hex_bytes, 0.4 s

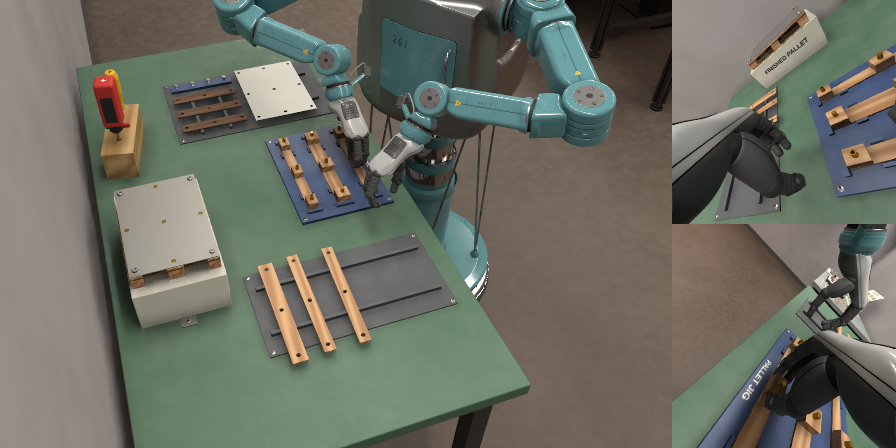R 44 991 1223, 0 100 0, 36 0 -93, 29, tips 15 24 125, 21 68 126, 4 68 126. L 100 952 1051, 0 100 0, 77 0 64, 39, tips 16 -20 124, 21 -73 125, 4 -74 125. Base. Camera 1016, 0 70 71, 100 0 0

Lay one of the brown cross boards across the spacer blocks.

6CE6C464E8028017C68777FF7B080080086280080086280080080080080080080097C800800800800800800800800800800800800
